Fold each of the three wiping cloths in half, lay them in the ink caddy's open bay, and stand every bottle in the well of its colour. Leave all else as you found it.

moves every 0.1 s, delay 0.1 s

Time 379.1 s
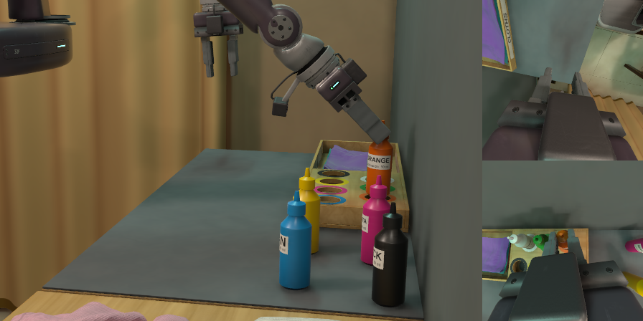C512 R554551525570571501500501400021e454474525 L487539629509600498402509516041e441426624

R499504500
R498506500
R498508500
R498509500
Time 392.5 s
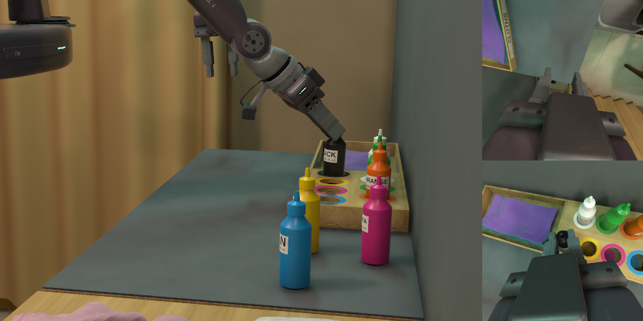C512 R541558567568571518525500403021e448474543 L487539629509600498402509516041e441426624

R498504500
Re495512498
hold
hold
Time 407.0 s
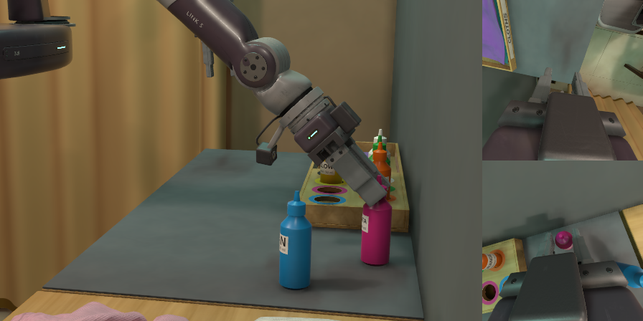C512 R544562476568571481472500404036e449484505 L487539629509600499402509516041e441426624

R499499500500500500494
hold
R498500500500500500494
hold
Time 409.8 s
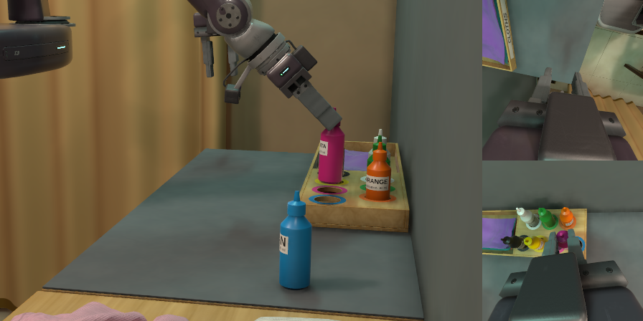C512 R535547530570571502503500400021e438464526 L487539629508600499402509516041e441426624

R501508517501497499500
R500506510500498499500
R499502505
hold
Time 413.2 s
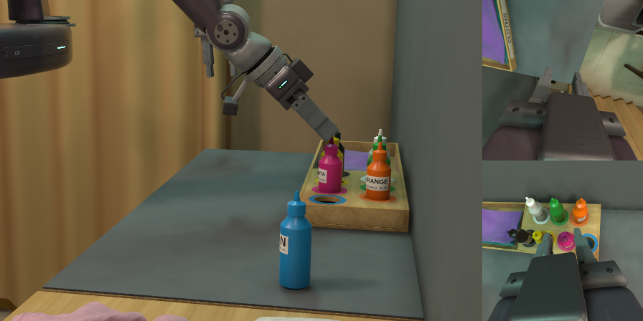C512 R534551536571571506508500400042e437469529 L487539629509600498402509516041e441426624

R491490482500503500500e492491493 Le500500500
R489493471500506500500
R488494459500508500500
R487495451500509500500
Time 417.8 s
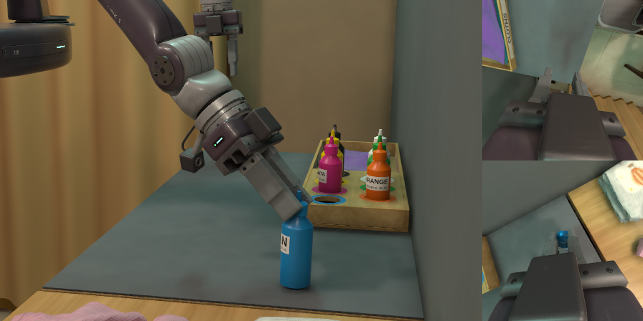C512 R516562455563571468454500411021e431478499 L487539629509600499402509516041e441426624

R500488501
R501479504500499500500
R501475508500498500500
R503475514500497500500
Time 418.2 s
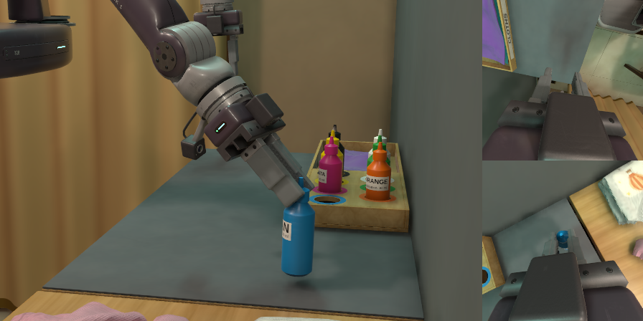C512 R517558455563571468454500411021e431474499 L487539629508600499402509516041e441426624

R506479521500496500500
R509483532500494500500
R511485541500492500500
R512488545500491500500
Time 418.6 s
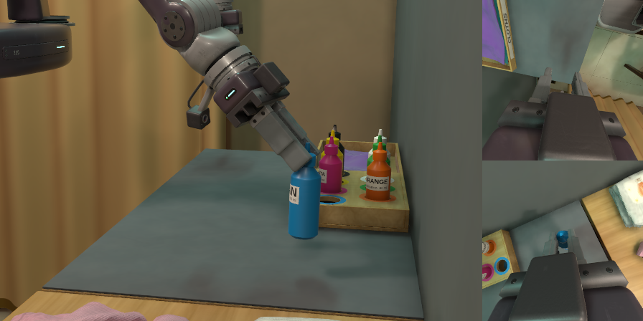C512 R520548467565571473461500408021e432465503 L487539629508600499402509516041e441426624

R512491547501491499500
R512494547501491499500
R512497546500491500500
R512498546500491500500
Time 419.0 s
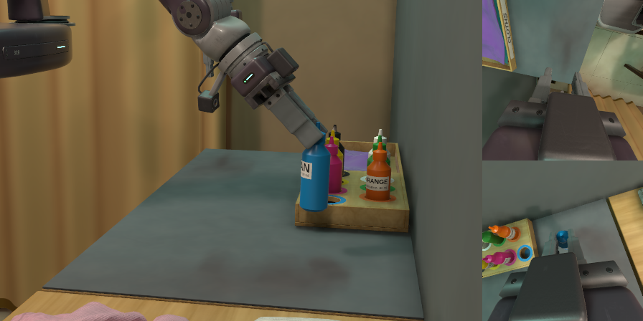C512 R525545486568571482474501403021e432463510 L487539629509600499402509516041e441426624

R512499546500491500500
R510499543500491500500
R509500540500492500500
R507501535501493499500
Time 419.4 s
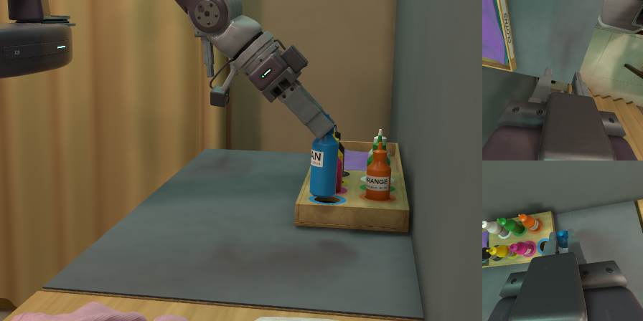C512 R530546504570571491486500401021e435461517 L487539629508600499402509516041e441426624

R506504531501494499500
R505508527500495500500
R504511524500495500500
R502509517
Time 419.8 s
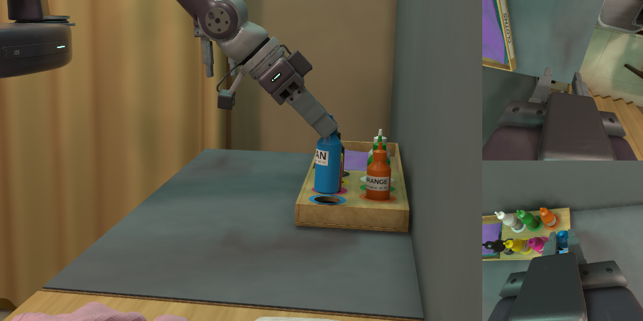C512 R532549517570571497495500400021e436465522 L487539629509600499402509516041e441426624

R501505510500498499500
R499502505
hold
hold
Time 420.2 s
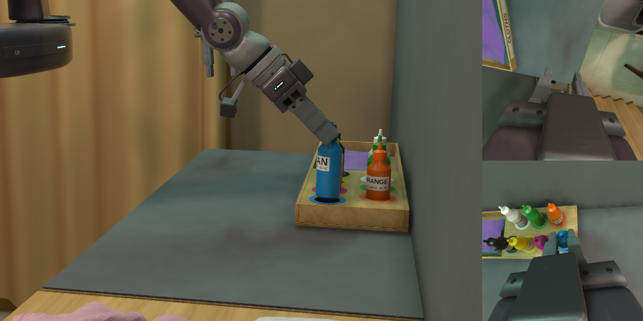C512 R533551521571571499497500400021e437469524 L487539629509600499402509516041e441426624

hold
R499500499
R499501499
R499502499
R499504499
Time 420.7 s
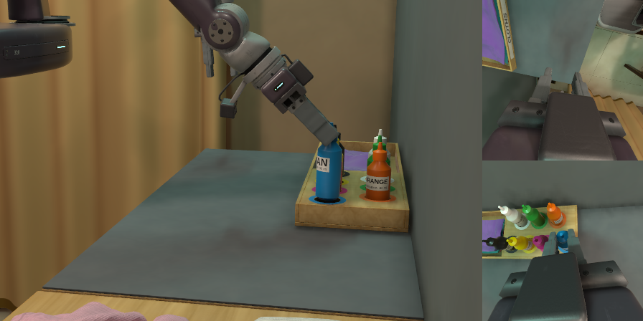C512 R533552521571571499497500400021e437469524 L487539629509600499402509516041e441426624

R498506500
R498508500
R499509500
R499509500
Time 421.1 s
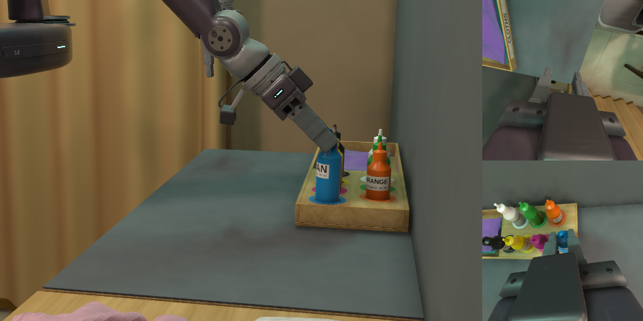C512 R533555521571571498497500400021e437472524 L487539629509600499402509516041e441426624

R498508500
R498505500
R498504500
R499503500
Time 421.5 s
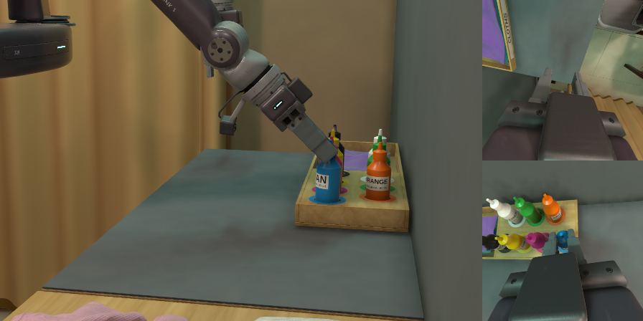C512 R533559521571571498497500400021e437476524 L487539629509600499402509516041e441426624

hold
hold
hold
R499499499500500500521
R499498499
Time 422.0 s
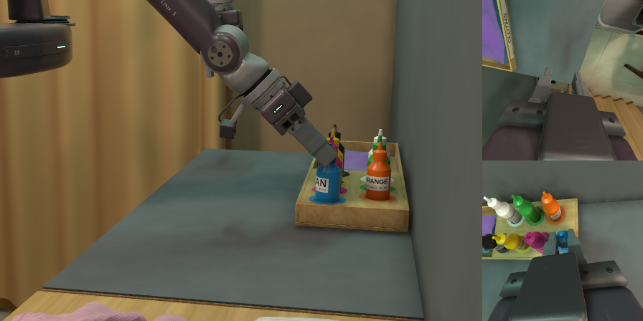C512 R533560521571571498497500400021e437477524 L487539629509600499402509516041e441426624

hold
hold
R499499500
hold
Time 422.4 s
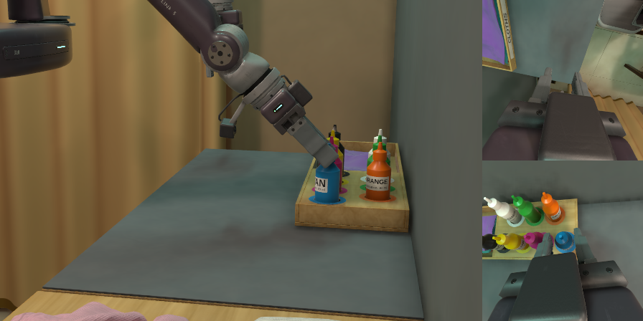C512 R533560521571571498497500400042e437477524 L487539629509600499402509516041e441426624

hold
R497494499 L499499500500500500503
R494489499 L499499500500500500508
R489483499
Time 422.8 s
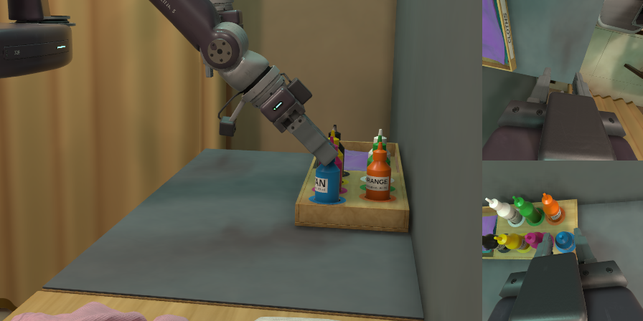C512 R533558521571571498497500400042e436476524 L487539629508600498402508516049e441426624

R486479500 L498499499500500500507
R483478500
R481479501500500501503 L499499500500500500508
R479481502 L499499500
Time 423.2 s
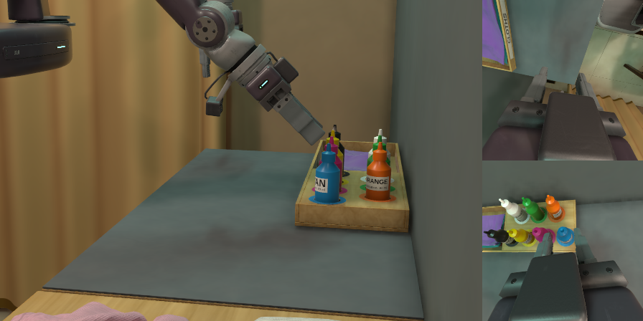C512 R527550521571571498497500400044e431468524 L487539629508600498402508516064e441426624

R477482503500500503509 L499499500500500499508
R474484504500499506500
R471485504500499509514 L499499500500500500509
R467486505500499512500
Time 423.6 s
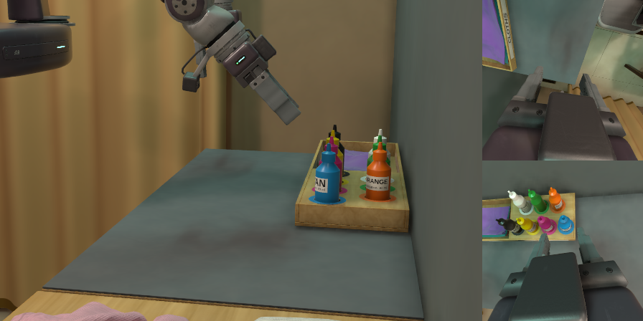C512 R517543523567575499498500400067e426456524 L487539629509600498402509516080e441426624

R463486506500499515518 L499499499500500500509
R459488507500499517500
R458489507500499518508 L499499500500500500505
R466492506501498515500 L499499500
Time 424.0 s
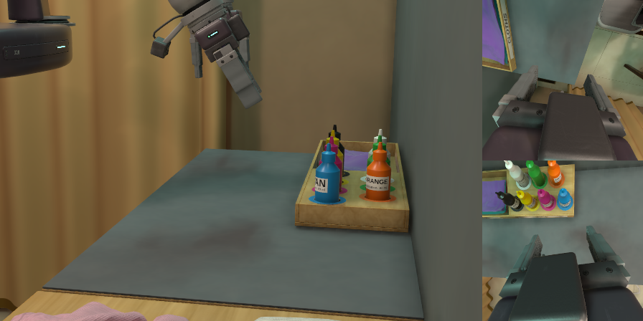C512 R501537525549587500500500400094e421442525 L487539629508600498402508516094e441426624

R477495504501499511500
R488497502500500506500
hold
R498500500
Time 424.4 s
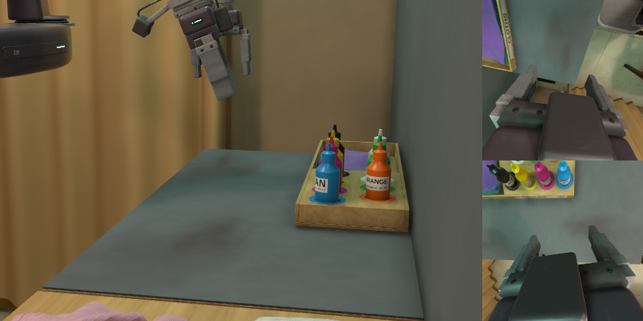C512 R493535527538592501501501400094e418438526 L487539629508600498402508516094e441426624

hold
hold
hold
hold
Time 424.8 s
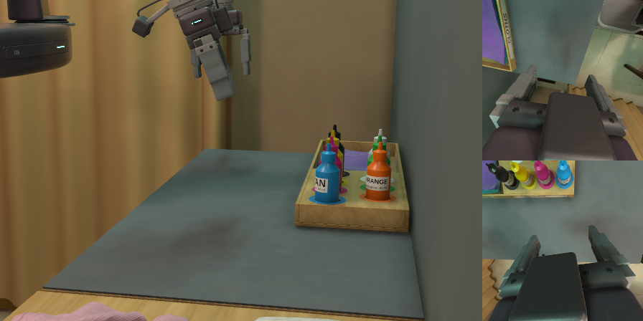C512 R493536527538593501501500400094e418438526 L487539629508600498402508516094e441426624

hold
hold
hold
hold
